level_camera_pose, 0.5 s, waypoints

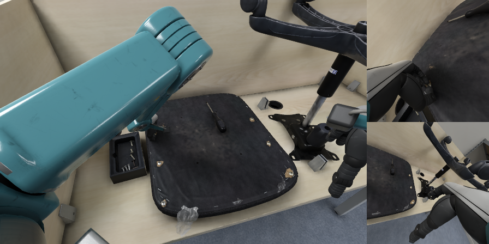R 253 251 174, 0 100 0, 51 0 86, 96, tips 15 -12 123, 21 106 124, 4 106 125. L -117 530 484, 1 100 1, -1 1 -100, 1, tips 18 -35 106, 18 -58 108, 6 -44 74. Camera 596, 0 69 73, 100 0 0
R563563294500600500551500586096t500500500i500500500m500500500 L471633371501600501499501400001t500500500i500500500m500500500

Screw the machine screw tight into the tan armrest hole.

L471633372500600501423501436000t500498499i501504498m500500495
